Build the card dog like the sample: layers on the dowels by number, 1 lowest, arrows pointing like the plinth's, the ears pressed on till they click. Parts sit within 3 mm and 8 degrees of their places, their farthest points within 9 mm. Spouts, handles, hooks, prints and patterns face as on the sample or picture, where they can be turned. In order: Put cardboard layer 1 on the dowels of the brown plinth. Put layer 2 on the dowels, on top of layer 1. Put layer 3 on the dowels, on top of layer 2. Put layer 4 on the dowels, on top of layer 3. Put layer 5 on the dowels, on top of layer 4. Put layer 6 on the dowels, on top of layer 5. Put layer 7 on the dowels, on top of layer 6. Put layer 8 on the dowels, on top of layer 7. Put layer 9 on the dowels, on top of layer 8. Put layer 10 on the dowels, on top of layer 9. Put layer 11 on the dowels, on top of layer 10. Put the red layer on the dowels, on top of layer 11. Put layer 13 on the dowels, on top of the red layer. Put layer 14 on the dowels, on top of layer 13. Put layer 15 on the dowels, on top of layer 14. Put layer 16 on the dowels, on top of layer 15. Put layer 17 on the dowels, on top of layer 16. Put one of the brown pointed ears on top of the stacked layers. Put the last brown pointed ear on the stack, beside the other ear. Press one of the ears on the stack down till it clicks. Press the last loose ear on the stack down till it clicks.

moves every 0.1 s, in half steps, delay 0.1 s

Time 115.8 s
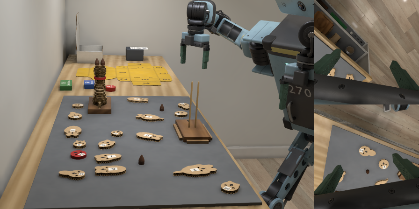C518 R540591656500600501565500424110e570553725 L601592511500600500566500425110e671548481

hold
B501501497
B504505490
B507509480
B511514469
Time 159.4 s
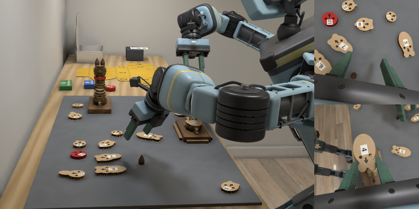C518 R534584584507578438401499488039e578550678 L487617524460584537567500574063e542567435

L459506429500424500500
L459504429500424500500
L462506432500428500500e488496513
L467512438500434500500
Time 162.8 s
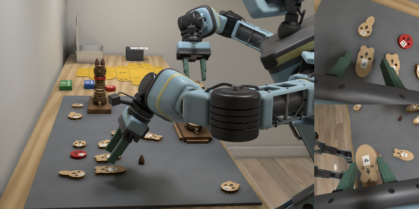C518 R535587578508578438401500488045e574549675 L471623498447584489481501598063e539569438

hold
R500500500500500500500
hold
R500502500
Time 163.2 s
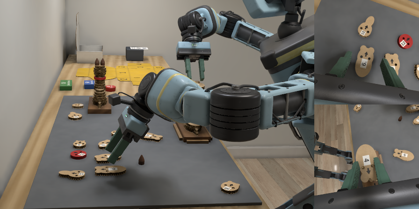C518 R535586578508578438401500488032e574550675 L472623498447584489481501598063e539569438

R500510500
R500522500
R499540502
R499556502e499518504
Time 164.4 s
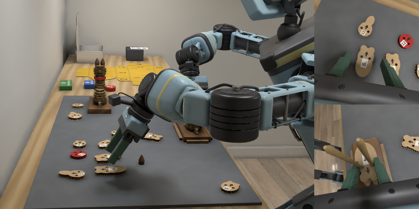C518 R535617578508578438401501487032e572563676 L472622498447584489481501598063e539569438

R500516500
hold
hold
R498500499
R498494499500500500532
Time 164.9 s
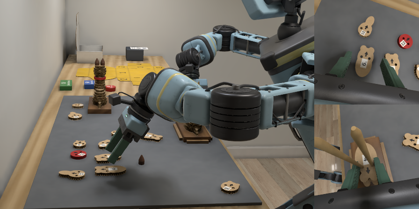C518 R535619579508578438401500488032e572564676 L472623498447584489481501598063e539568438

hold
R500496500
hold
R499498502
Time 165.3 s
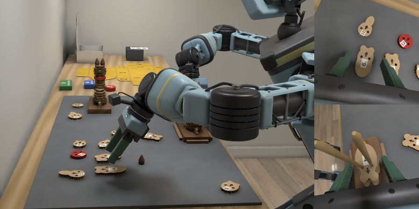C518 R535618578508578438401500488064e572563676 L472623498447584489481501598063e539568438

R499490510
R496478522
R483472535502500501500
R466472544504504501540
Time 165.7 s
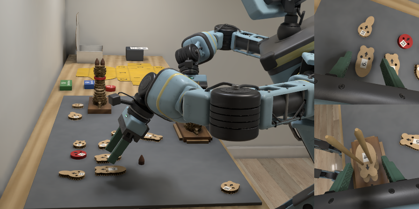C518 R534615582508578438401500488064e574563678 L472623498447584489481501598063e539568438

R433490536508512500540
R403510517516522501540e462480459
R394520483525532499528e438464429
R399516453532542499500e429448403
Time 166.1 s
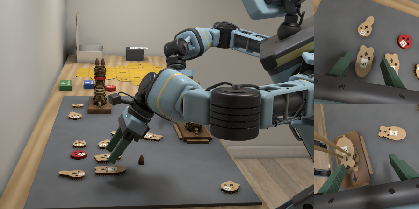C518 R518614588501583445400501500104e571560675 L472623498447584489481501598063e539568438

R416514431532552497500e429442383
R434512420528556496500e439446375
R452516417521554494500e453460379
R467520423514550494500
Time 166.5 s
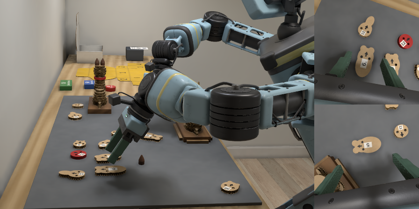C518 R501617573487593467407500536110e557550652 L472623498447584489481501598063e539568438

R480526448509532498500
R491528474504514501500
R496520493
hold
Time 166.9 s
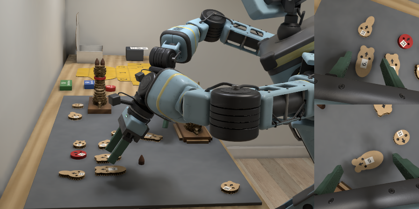C518 R497622563483595475416500554110e552547636 L472623498447584489481501598063e539569438

R500502500
hold
R500504500
R499516498
R499530496
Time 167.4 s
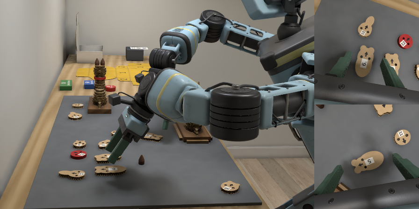C518 R497623563483595475416499554110e551548635 L472623498447584489481501598063e539568438

R497538495
R497536495
R497530495
R499522498
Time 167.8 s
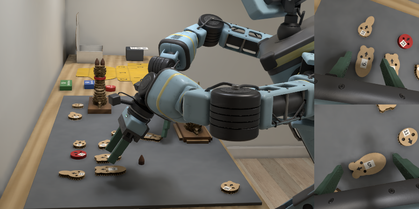C518 R497630563483595475416500554110e550552634 L472623498447584489481501598063e539569438

hold
R500504500
hold
R500500500500500500469
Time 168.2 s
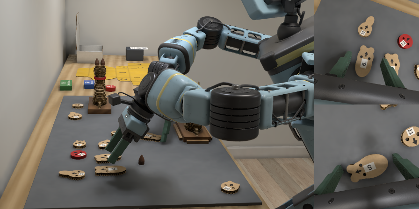C518 R496633562483595475416499554110e549554633 L472623498447584489481501598063e539568438

hold
hold
hold
hold
